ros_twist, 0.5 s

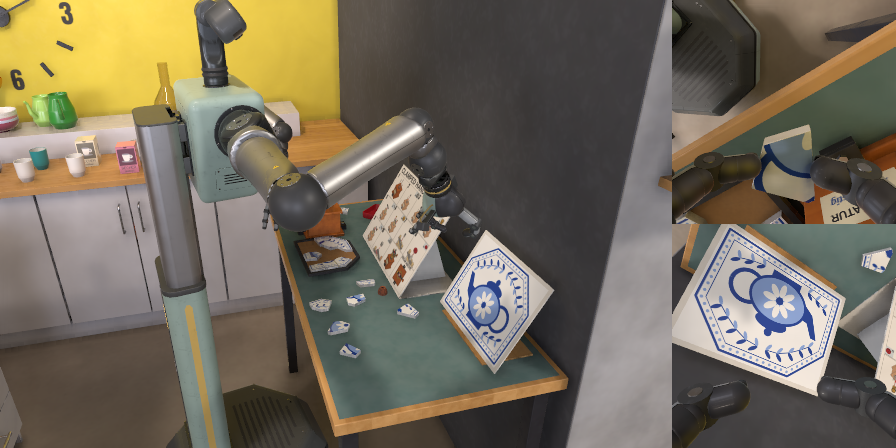R 466 -481 343, 45 14 -88, -47 88 -10, 41, tips 0 -30 130, 23 100 132, 0 28 131, -23 102 129. L 280 309 83, -2 -4 -100, 72 70 -4, 30, tips 0 26 130, 23 -84 142, 0 -22 131, -23 -84 142. Base. Camera -191 -1390 903, 33 84 -44, 92 -38 -3

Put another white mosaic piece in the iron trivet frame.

right_twist: {linear: {x: 0.000, y: -0.001, z: 0.000}, angular: {x: 0.00, y: 0.00, z: 0.00}}
right_gripper: {position: 0.041}
right_thumb: {thumb_x: 0.000, thumb_y: 0.000, thumb_z: 0.000}
right_index: {index_x: 0.000, index_y: 0.000, index_z: 0.000}
right_middle: {middle_x: 0.000, middle_y: 0.000, middle_z: 0.000}
right_ring: {ring_x: 0.000, ring_y: 0.000, ring_z: 0.000}
left_twist: {linear: {x: 0.010, y: -0.282, z: -0.010}, angular: {x: 0.02, y: 0.02, z: -0.04}}
left_gripper: {position: 0.015}
left_thumb: {thumb_x: 0.000, thumb_y: -0.006, thumb_z: -0.003}
left_index: {index_x: 0.000, index_y: 0.007, index_z: 0.002}
left_middle: {middle_x: 0.000, middle_y: 0.006, middle_z: -0.006}
left_ring: {ring_x: 0.000, ring_y: 0.007, ring_z: 0.002}
cmd_vel: {linear: {x: 0.000, y: 0.000}, angular: {z: 0.000}}
